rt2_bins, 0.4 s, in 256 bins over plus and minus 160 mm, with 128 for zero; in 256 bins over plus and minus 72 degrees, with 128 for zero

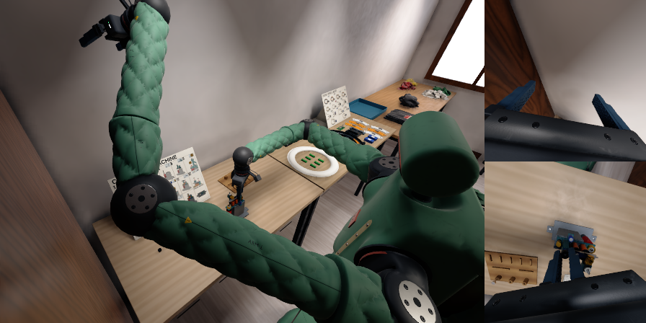R 626 -154 168, 0 0 -100, -10 100 0, 14. L 1007 77 788, 87 18 -47, 7 -97 -24, 110. Base. Camera 297 570 950, 33 -73 -60, -89 -46 6

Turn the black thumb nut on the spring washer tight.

0 129 128 128 128 128 46 231 128 128 128 128 128 128 0 128 128 128
